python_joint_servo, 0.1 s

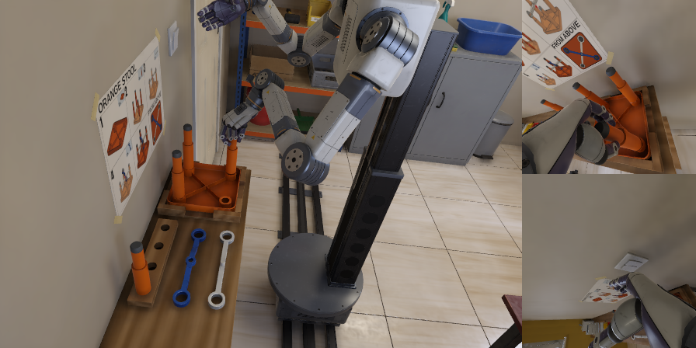R joints 26 32 -12 124 -105 56 -81, 506 -66 544, -3 99 14, 90 8 -43, 96, tips 15 -12 123, 21 106 124, 4 106 125, -13 107 122, -28 104 102. L joints 25 21 -63 116 -5 -109 88, 426 74 178, -1 0 -100, -88 -48 1, 23, tips 15 -27 124, 24 -66 125, 7 -65 126, -10 -40 66, -22 -39 59. Torso joints 887. Base. Camera 347 1073 839, -2 -78 -62, -99 -5 10
right.servo_j([0.451, 0.552, -0.207, 2.167, -1.833, 0.982, -1.422])
right.gripper.move(0.096)
right.move_thumb(0.015, -0.012, 0.123)
right.move_index(0.021, 0.106, 0.124)
right.move_middle(0.004, 0.106, 0.125)
right.move_ring(-0.013, 0.107, 0.122)
right.move_little(-0.028, 0.104, 0.102)
left.servo_j([0.441, 0.360, -1.102, 2.025, -0.090, -1.905, 1.527])
left.gripper.move(0.023)
left.move_thumb(0.015, -0.027, 0.124)
left.move_index(0.024, -0.066, 0.125)
left.move_middle(0.007, -0.065, 0.126)
left.move_ring(-0.010, -0.040, 0.066)
left.move_little(-0.022, -0.039, 0.059)
torso.move(0.887)
base.move(0.000, 0.000, 0.000)

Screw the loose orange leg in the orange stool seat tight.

right.servo_j([0.450, 0.552, -0.206, 2.168, -1.833, 0.982, -1.422])
left.servo_j([0.457, 0.411, -1.125, 2.057, -0.051, -1.823, 1.459])
left.gripper.move(0.021)
left.move_thumb(0.015, -0.032, 0.123)
left.move_index(0.023, -0.064, 0.125)
left.move_middle(0.006, -0.062, 0.125)
left.move_little(-0.021, -0.039, 0.060)
